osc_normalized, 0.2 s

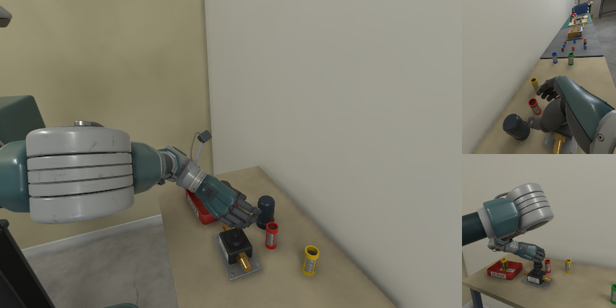R 610 -132 135, 76 17 -63, 21 -98 0, 52, tips 15 13 124, 21 81 125, 4 80 125, -13 81 121, -28 83 109. Base. Camera 455 -589 535, 21 86 -46, 97 -24 -1

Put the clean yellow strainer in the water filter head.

[0.120, -0.261, -0.039, -0.001, -0.025, -0.083, -0.09, 0.000, 0.000, 0.000, 0.000, 0.000, 0.000, 0.000, 0.000, 0.000, 0.000, 0.000, 0.000, 0.000, 0.000, 0.000, 0.000, 0.000, 0.000]
